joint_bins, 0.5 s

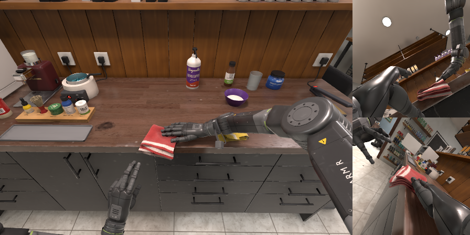R joints 91 13 -144 54 33 42 64, 576 -29 875, 7 35 -93, 20 91 36, 30, tips 56 104 74, 27 145 96, 5 154 102, -18 146 97, -40 123 85. L joints 41 43 -110 101 -93 -94 130, 398 135 913, 96 -25 -12, -12 3 -99, 96, tips 15 12 123, 24 -106 124, 7 -106 125, -10 -41 66, -21 -39 60. Torso joints 341. Base. Head 0 39. Camera 83 1 1443, 77 0 -64, 0 -100 0

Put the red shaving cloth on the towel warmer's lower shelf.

112 111 122 74 118 169 143 76 128 128 128 128 129 127 128 128 128 128 127 128 128 128 128 128 128 128 128 128 128 128 255 128 128 128 128 128 128 128 128 128 128 128 128 128 128 128 128 128 128 128 128 128
